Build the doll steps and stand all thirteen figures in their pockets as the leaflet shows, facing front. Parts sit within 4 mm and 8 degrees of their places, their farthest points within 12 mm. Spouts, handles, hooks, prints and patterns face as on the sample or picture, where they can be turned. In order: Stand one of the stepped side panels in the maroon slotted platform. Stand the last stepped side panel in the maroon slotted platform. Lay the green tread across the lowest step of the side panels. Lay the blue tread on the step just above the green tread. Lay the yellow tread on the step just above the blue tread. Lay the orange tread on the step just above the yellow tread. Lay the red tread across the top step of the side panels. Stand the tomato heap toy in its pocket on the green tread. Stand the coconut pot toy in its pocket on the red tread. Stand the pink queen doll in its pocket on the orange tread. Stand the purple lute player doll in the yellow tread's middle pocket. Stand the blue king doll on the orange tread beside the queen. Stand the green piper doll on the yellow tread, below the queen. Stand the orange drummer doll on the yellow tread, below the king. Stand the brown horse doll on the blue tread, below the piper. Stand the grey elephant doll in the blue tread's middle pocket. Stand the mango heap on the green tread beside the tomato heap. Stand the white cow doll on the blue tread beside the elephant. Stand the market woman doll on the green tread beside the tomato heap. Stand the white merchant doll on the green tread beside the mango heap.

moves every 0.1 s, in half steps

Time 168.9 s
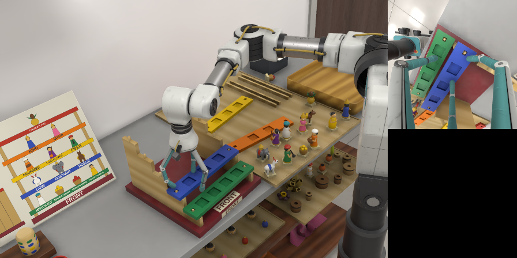C535 R475727500500600503427498568086t500450699i542525698m457525699e530650570

R504474498i504501503
R502468496e498476496
R502470496i500500501
R502478498i498499499
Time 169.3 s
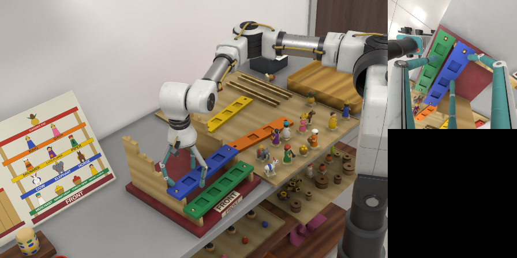C535 R476723500502600504426499568088t500450699i545525701m457525699e530647570

R502488498
Ri499500499
hold
hold
hold
